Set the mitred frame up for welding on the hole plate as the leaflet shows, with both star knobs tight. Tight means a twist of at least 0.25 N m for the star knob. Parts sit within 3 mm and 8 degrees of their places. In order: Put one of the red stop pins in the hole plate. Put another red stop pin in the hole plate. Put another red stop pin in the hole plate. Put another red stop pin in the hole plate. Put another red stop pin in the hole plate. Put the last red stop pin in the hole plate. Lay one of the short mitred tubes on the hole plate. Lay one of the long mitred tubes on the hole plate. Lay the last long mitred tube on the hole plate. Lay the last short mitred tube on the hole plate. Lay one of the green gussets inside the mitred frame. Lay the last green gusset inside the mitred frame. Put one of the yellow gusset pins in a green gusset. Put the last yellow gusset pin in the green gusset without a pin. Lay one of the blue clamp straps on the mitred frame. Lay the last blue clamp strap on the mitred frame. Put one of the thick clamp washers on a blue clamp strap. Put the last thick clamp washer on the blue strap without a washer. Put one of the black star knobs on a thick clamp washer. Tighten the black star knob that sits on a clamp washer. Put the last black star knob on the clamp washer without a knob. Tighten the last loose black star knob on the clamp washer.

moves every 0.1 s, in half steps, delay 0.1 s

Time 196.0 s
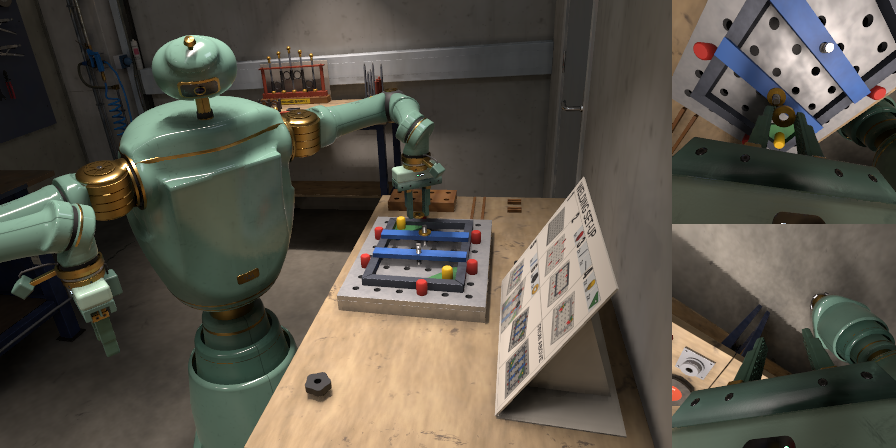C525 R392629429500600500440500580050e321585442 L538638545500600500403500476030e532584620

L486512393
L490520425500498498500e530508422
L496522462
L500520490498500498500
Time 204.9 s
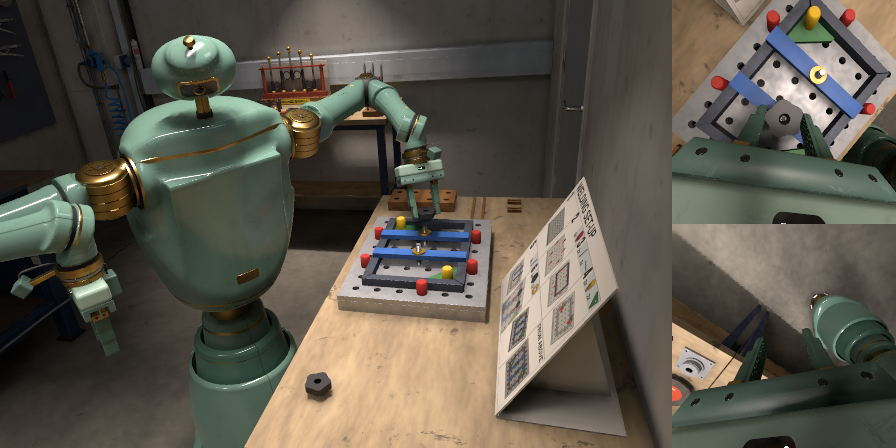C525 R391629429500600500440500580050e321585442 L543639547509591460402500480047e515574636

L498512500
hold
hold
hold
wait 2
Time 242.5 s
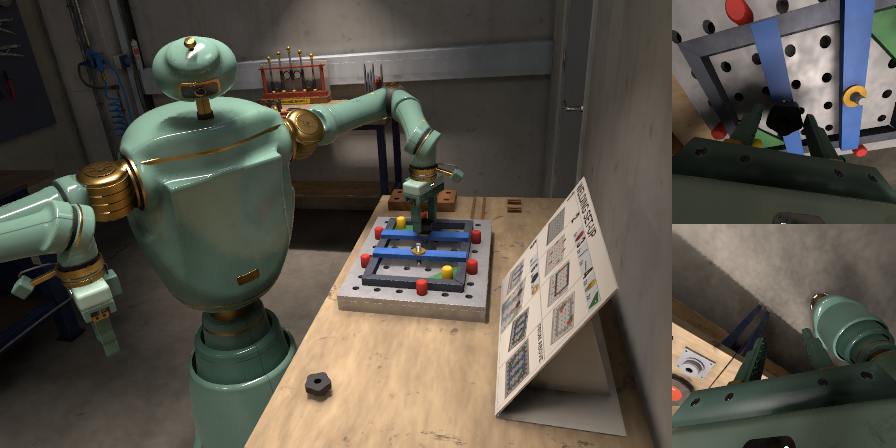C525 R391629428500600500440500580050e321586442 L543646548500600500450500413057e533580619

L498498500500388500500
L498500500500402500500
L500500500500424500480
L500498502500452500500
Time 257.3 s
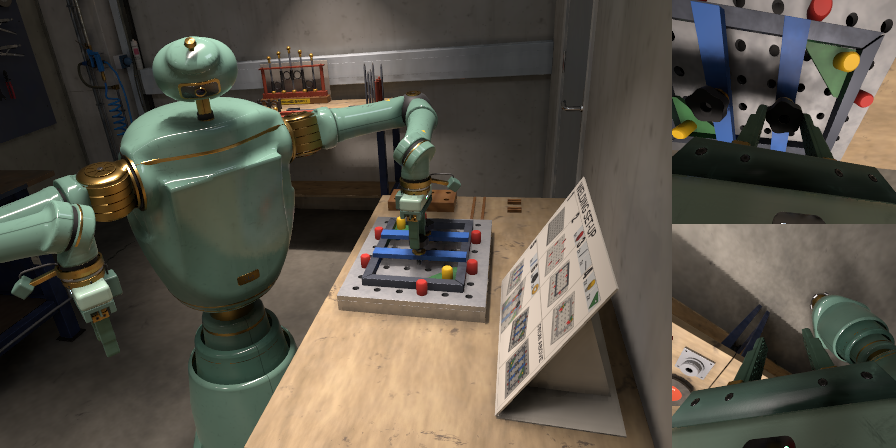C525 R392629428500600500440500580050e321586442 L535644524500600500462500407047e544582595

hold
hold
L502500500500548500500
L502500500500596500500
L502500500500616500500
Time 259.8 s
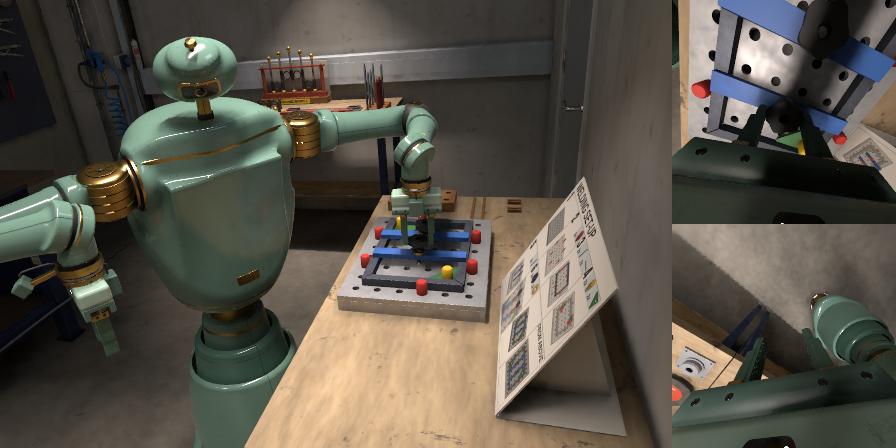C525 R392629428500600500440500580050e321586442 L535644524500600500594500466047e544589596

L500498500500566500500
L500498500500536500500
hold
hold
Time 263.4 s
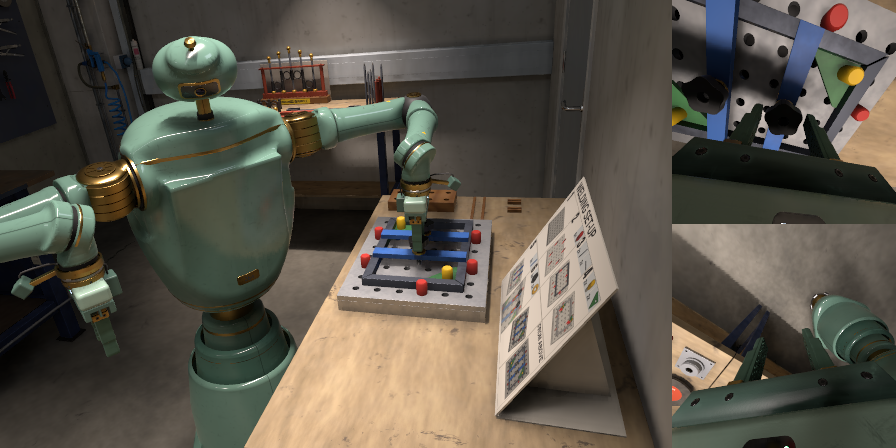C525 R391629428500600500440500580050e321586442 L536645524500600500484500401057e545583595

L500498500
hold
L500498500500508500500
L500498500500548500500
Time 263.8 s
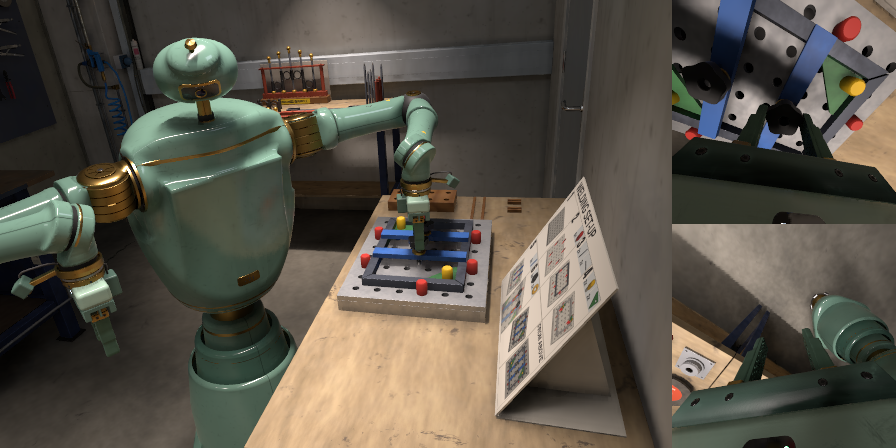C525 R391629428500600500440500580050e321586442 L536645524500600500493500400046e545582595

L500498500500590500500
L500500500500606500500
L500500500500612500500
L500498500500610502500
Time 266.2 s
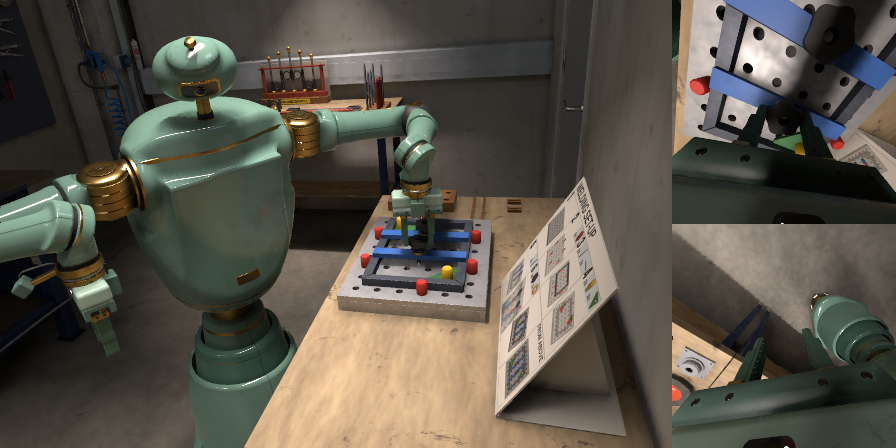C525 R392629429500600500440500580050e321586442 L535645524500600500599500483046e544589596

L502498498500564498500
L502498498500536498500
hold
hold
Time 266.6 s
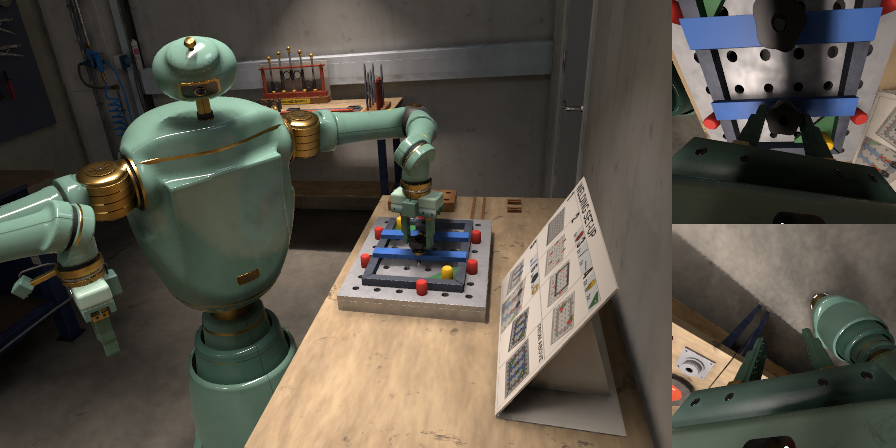C525 R391629429500600500440500580050e321586442 L536645524500600500584500446046e544590596

hold
L500500500500500500500
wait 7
L500500500500500500514
L500500500500500500512
hold
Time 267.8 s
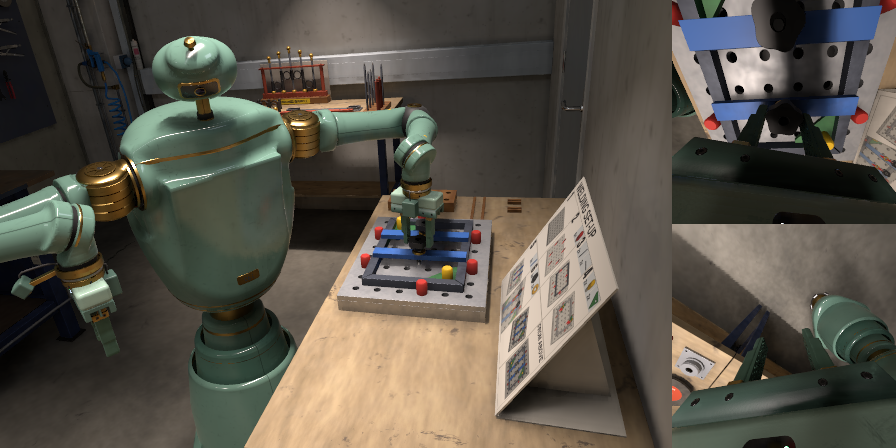C525 R391629428500600500440500580050e321586442 L536645524500600500584500446060e544591596

hold
L500498502500490500500
L500498500500448498500
L500498498500408498500
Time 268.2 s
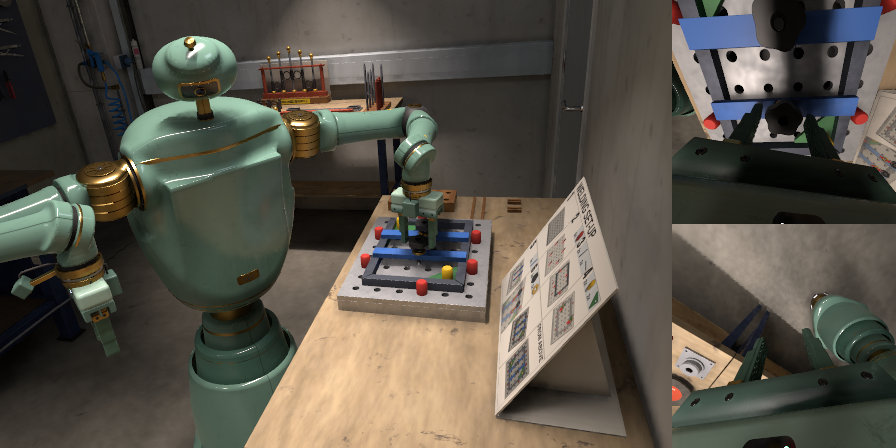C525 R391629428500600500440500580050e321586442 L536645524500600500586500448058e544590596

L498498498500390500500
L500500500500388500500
L500500500500388498500
L500500500500386498500
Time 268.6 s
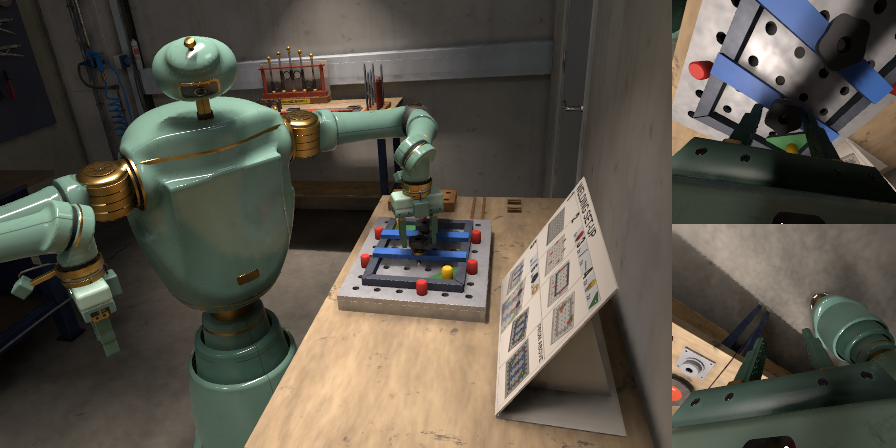C525 R391629428500600500440500580050e321586442 L536645524500600500598500520058e544590595

L498498500500388500500
L498498502500390500500
L500500502500388498500
L500500500500388498500e500490502
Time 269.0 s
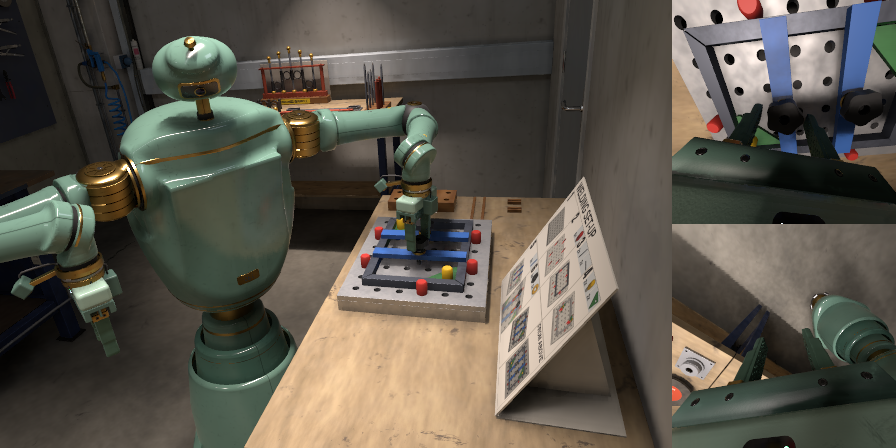C525 R391629428500600500440500580050e321586442 L536645524500600500550500586058e544589595

L500498500500388500500
L500498500500386500500
L500500500500388500500
L498500500500388500500
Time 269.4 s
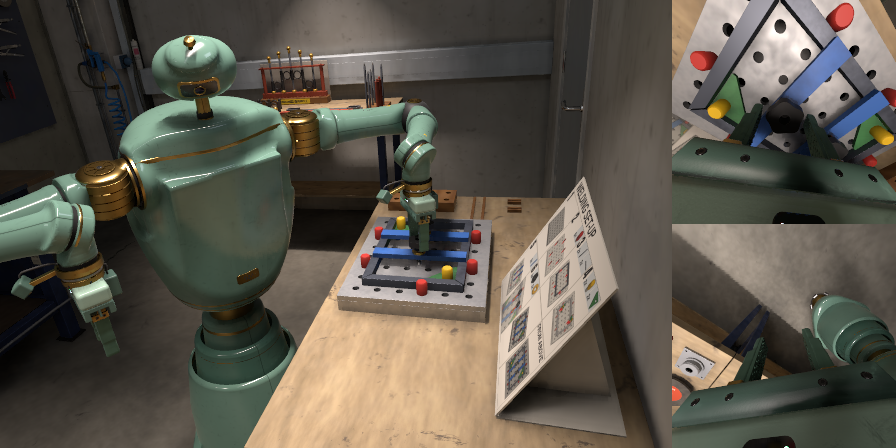C525 R391629429500600500440500580050e321585442 L536645524500600500459500591058e544587595

L498498502500388500500
L500498502500388498500
L500500500500388498500
L498500500500390500500e501488496
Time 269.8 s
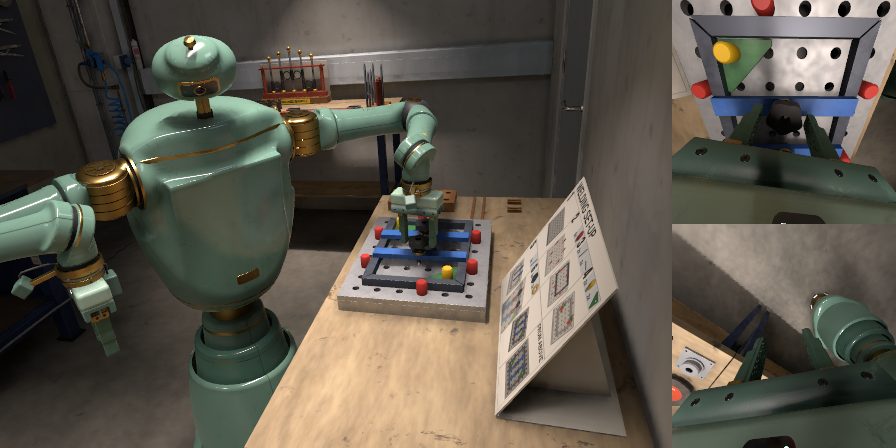C525 R391629429500600500440500580050e321585442 L536645524500600500408500540058e544586595

L500498500500388500500
L500498500500386500500
L498498500500388500500
L498500502500388500500
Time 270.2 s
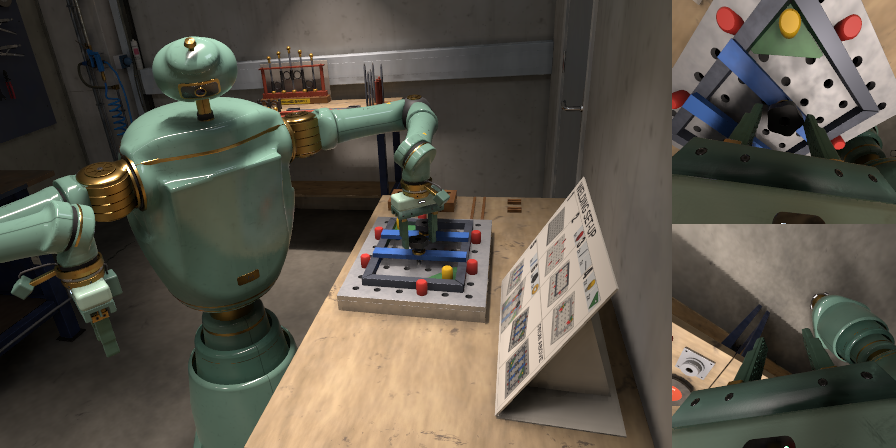C525 R391629428500600500440500580050e321586442 L536645524500600500409500459058e545585595

L500500502500388498500
L500500500500394498500
L500498500498412500500
L500498500498438500480
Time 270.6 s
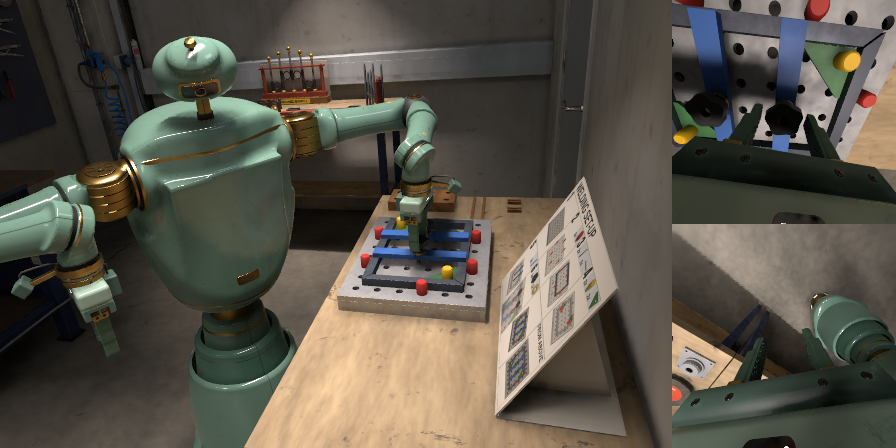C525 R391629428500600500440500580050e321586442 L536645524500600501468501405058e545584595

L500498502500468500500
hold
hold
L498500500500512500500
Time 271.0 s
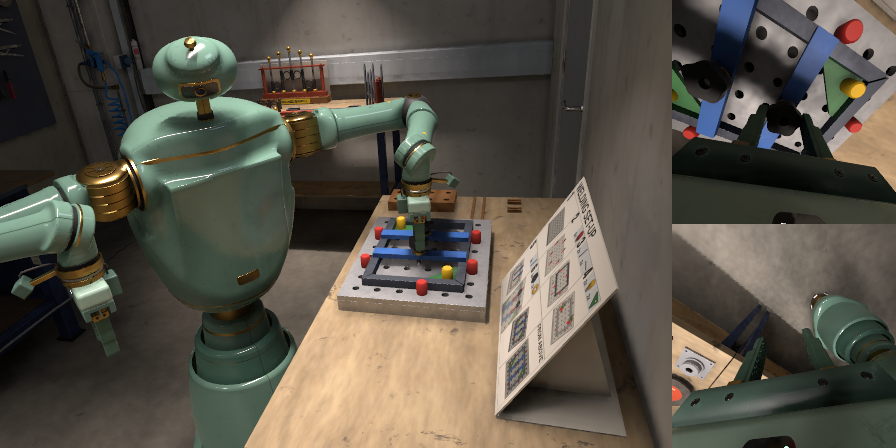C525 R391629428500600500440500580050e321586442 L536645524500600500497500400046e545584595

L498500500500552500491
L498500500500592500500
L498500500500608500500e500500500
L498500500500612500500
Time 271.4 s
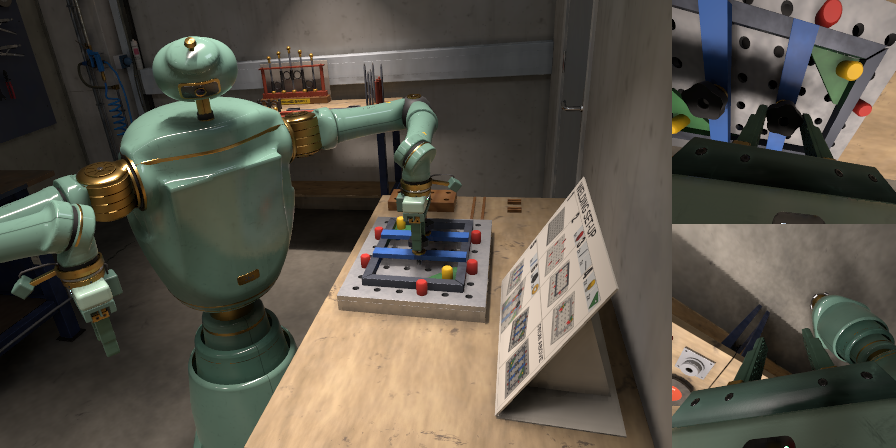C525 R392629428500600500440500580050e321586442 L536645524500600500452500412046e545584595

L500500502500612500500
L500500502502612500500
L500500502502612500500
L500500502502612500500
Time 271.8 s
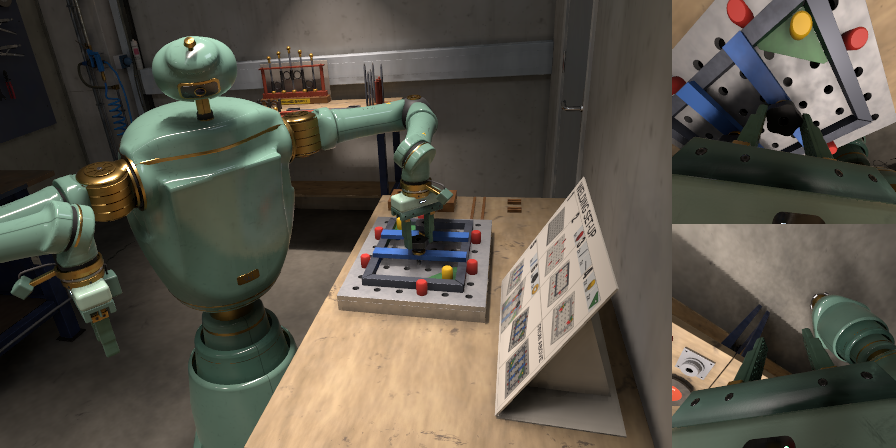C525 R391629428500600500440500580050e321586442 L535645524500600500403500477046e544585595

L500500502502612500500
L502500502502612500500
L502500502502612500500
L502500502502612500500e500500502
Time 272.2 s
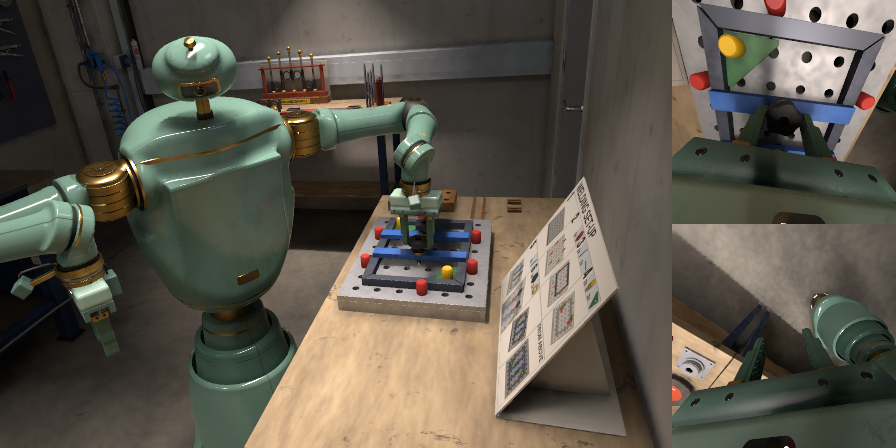C525 R391629428500600500440500580050e321586442 L535645524500600499412500548046e544587595

L502500502502612500500
L504500501502612500500
L504500501502612500500
L504500501502612500500
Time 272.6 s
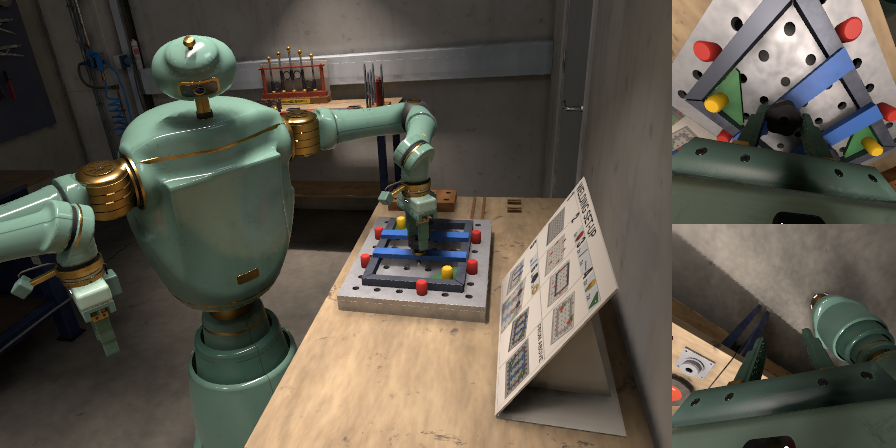C525 R391629429500600500440500580050e321585442 L535645524500600499477501597046e544587596

L504500499502612500500
L504500499502610500500
L504500499502612500500e502502498
L504500497502612498500
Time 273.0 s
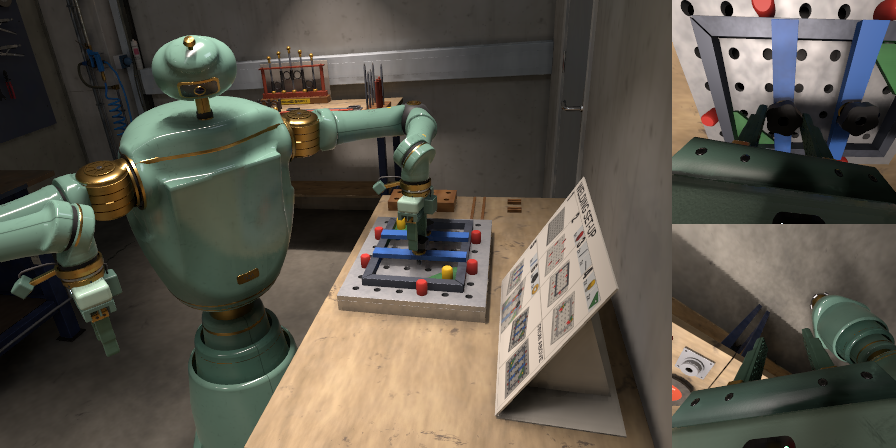C525 R391629429500600500440500580050e321586442 L535645524499600500565501576046e544589596

L504500497500614498500
L504500497500612498500
L504500497500612498500
L501500496500606500500
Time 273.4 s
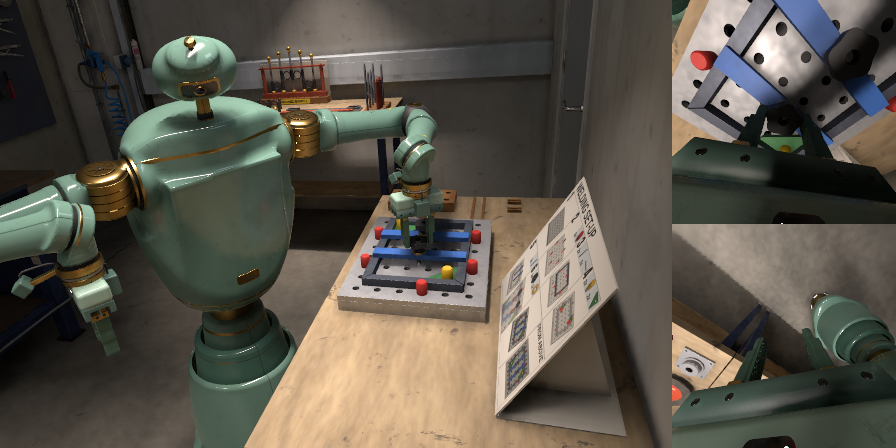C525 R391629429500600500440500580050e321586442 L535645524500600500599500513046e544590596

L501500496500588500500
L501500496500564500500e502498498
L499500496500532500500
hold
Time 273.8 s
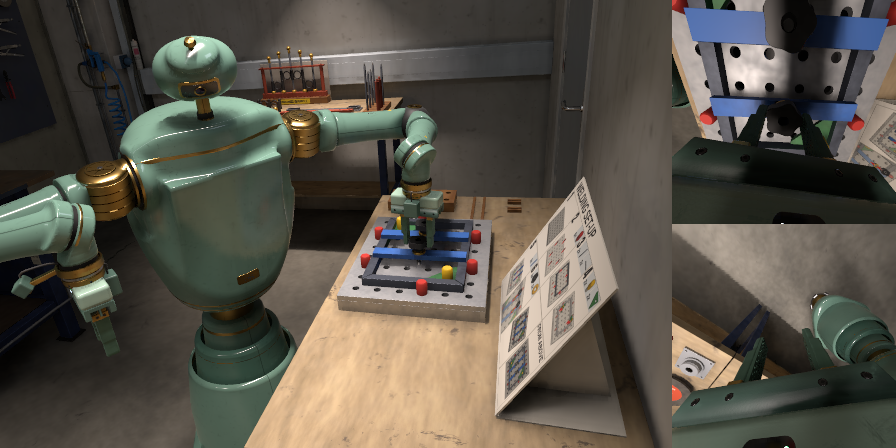C525 R391629429500600500440500580050e321586442 L536645524500600500585500448046e544591596

hold
L500500500
hold
hold
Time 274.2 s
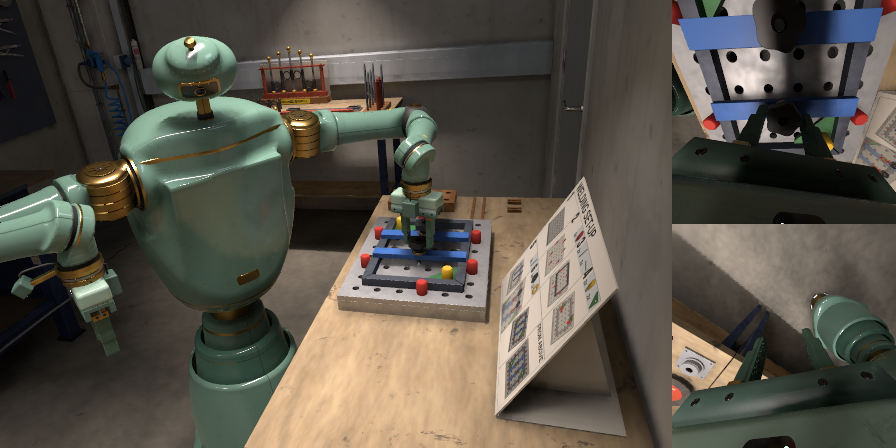C525 R391629428500600500440500580050e321586442 L536645524500600500585500447046e544591596

hold
L500500500
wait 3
L500500500500500500514
L500500500500500500512
hold
L500498500500468500500
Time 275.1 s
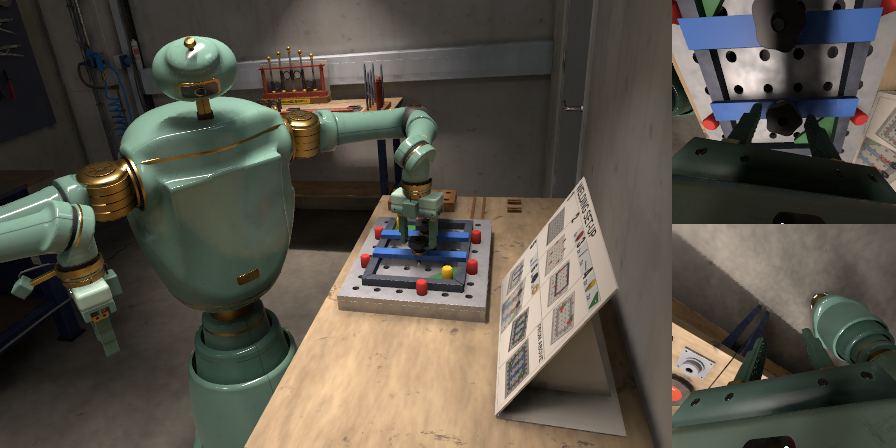C525 R391629428500600500440500580050e321586442 L536645524500600500585500447058e544591596

L500498498500422498500
L498500498500394498500
L498500500500388500500
L500498500498388500500
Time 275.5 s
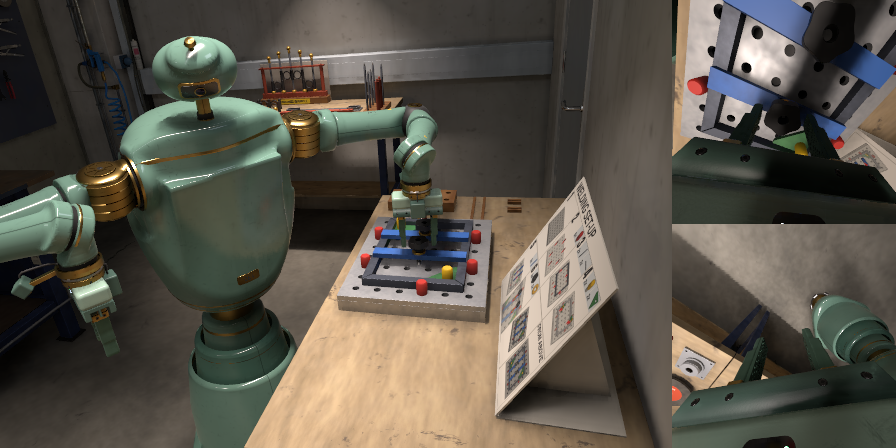C525 R391629428500600500440500580050e321586442 L536645524500600500600500503058e544590595

L500498500500386500500
L498500502500388500500
L498500502500388498500
L500498502500386498500
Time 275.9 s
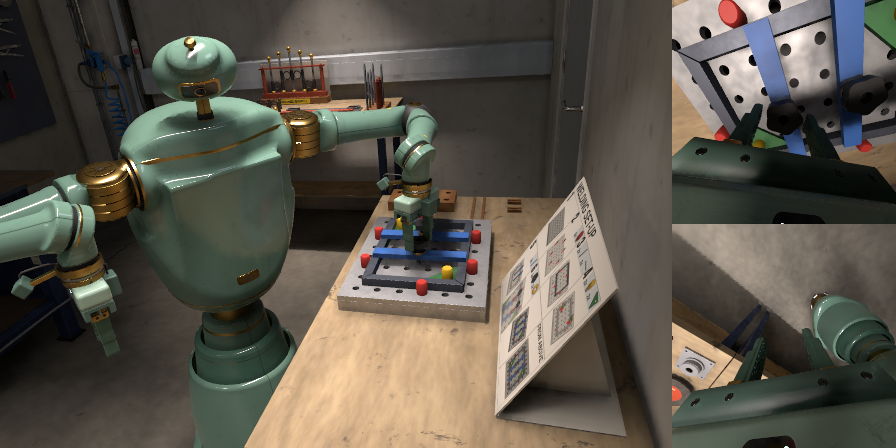C525 R392629428500600500440500580050e321586442 L536645524500600500556500583058e544589596

L500498500500388500500e501486496
L500500500500388500500
L500500500500388500500
L498500502500386500500
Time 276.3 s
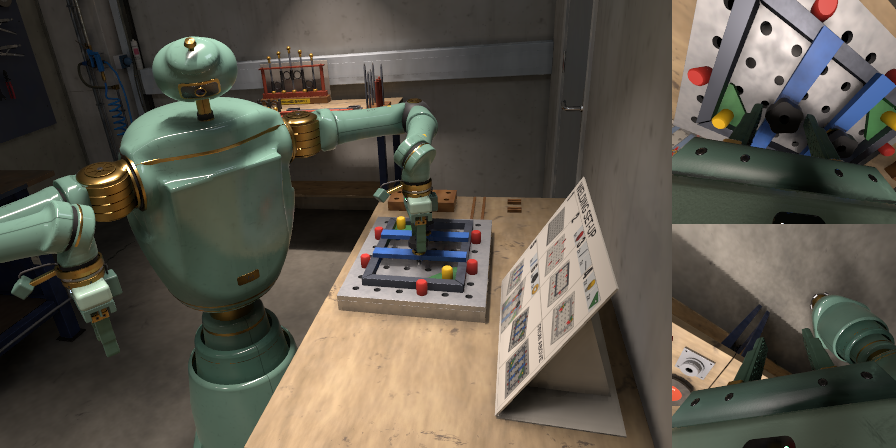C525 R391629428500600500440500580050e321586442 L536645524500600500486500599058e544587595

L498498502500386500500
L500498500500388500500
L500500500500388500500
L500500500500388500500
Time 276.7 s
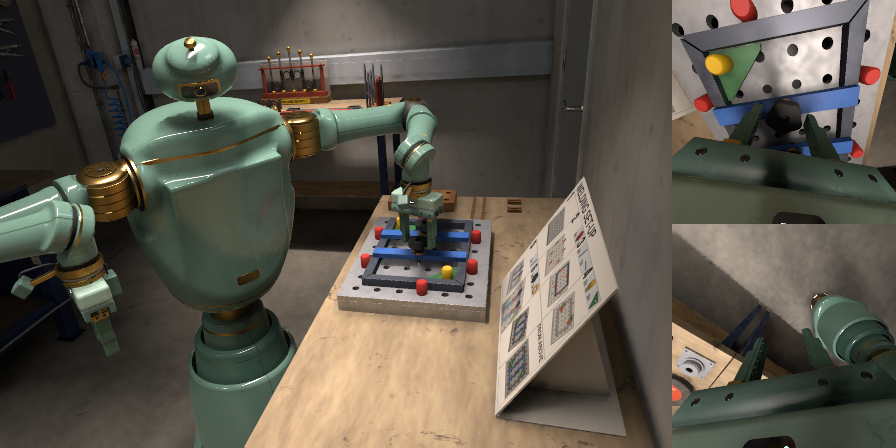C525 R391629428500600500440500580050e321586442 L536645524500600500411500546058e544586596

L500498500500388498500
L500498500500386498500
L498500502500388500500
L500500502500388500500
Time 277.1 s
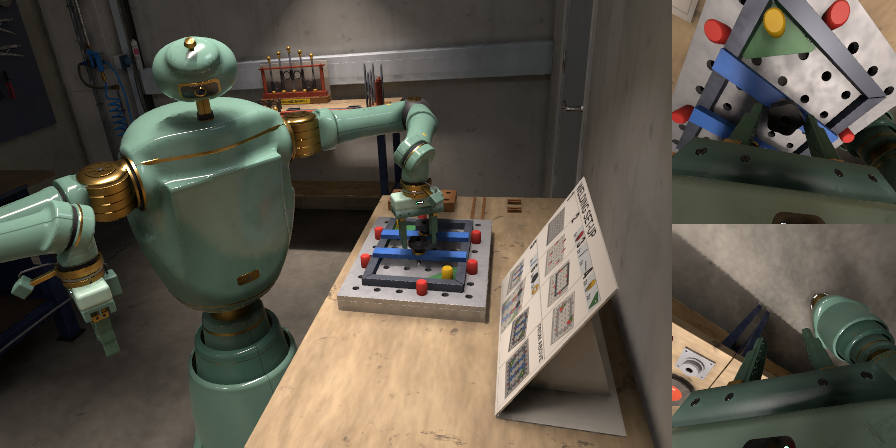C525 R391629428500600500440500580050e321586442 L536645524501600500403501475058e545586595

L500498500500388500500e500488502
L498498500500388500500
L498498500500388500500
L500500500500404500500
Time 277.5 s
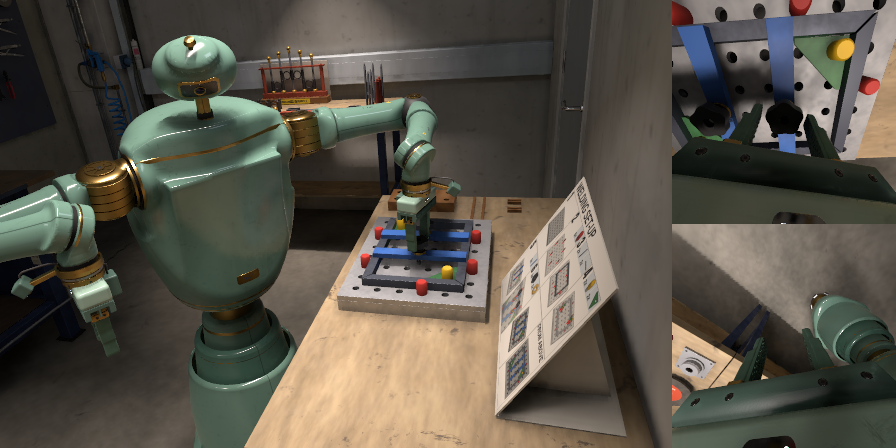C525 R391629429500600500440500580050e321585442 L536645524500600500455500411058e544584595

L500500500498428498480
L500500500500456498500
L500498502500482500500
hold
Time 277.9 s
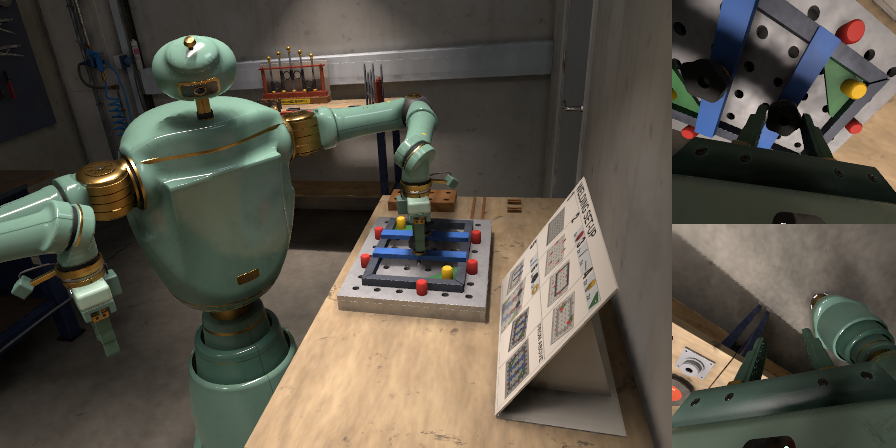C525 R391629429500600500440500580050e321585442 L536645524500600500499500400047e545584595

L500498502500502500500
L500498502500534500500
L500498500500580500500
L500498502500608500500
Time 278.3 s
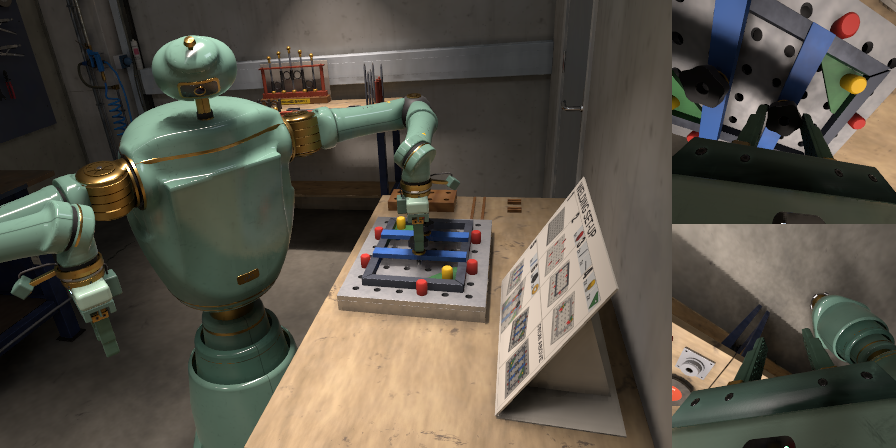C525 R391629428500600500440500580050e321585442 L536645524500600500482500402047e544584595

L500498502500612500500
L500498502500614500500
L500498502502612502500e502498498
L500498502502614502500
